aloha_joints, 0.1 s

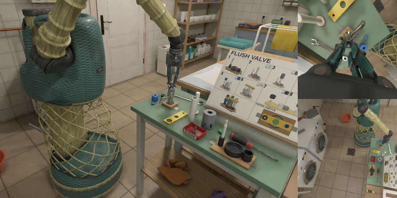R joints 144 4 41 110 145 48 142, 615 82 160, 0 0 -100, -99 -12 0, 17. Torso joints 516. Camera 880 -894 587, -33 81 -48, 92 40 3
[2.511, 0.062, 0.719, 1.924, 2.532, 0.845, 2.477, 0.15, 0.516]

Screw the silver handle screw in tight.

[2.446, 0.141, 0.807, 1.938, 2.389, 0.908, 2.124, 0.15, 0.516]
